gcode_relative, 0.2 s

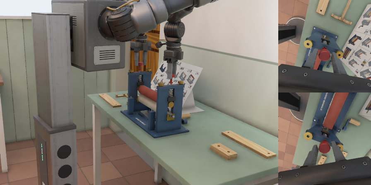R 386 -181 287, 0 1 -100, 89 45 0, 40. L 435 136 288, 0 0 -100, 100 -1 0, 41. Base. Camera -540 -1205 582, 57 78 -27, 81 -58 3

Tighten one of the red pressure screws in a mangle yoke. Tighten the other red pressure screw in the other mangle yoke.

T1 G91 G1 X0.5 Y0.1 Z0.1 A-0.1 B-0.1 C24.5 S39.7
T2 G91 G1 X0.0 Y0.1 Z0.2 A0.1 B-0.1 C24.4 S40.5
